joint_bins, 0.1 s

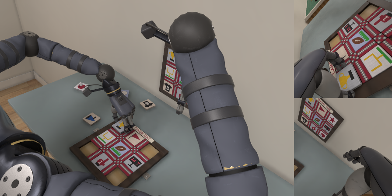R joints 119 71 -74 117 -89 98 -135, 437 -312 377, 0 0 -100, 100 0 0, 96, tips 15 -12 123, 21 106 124, 4 106 125, -13 107 122, -28 104 102. L joints 84 27 -101 92 106 -45 -42, 495 -12 32, 5 -1 -100, 10 100 -1, 54, tips 15 -10 124, 24 -79 126, 6 -78 126, -10 -41 61, -22 -40 56. Torso joints 634. Camera 9 -491 721, 63 47 -62, 64 -77 7

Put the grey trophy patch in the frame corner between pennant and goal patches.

128 128 128 128 128 128 128 255 128 128 128 128 128 128 128 128 128 128 128 128 128 128 128 128 128 128 128 128 127 128 153 128 129 128 128 127 128 128 127 128 128 128 128 128 128 128 128
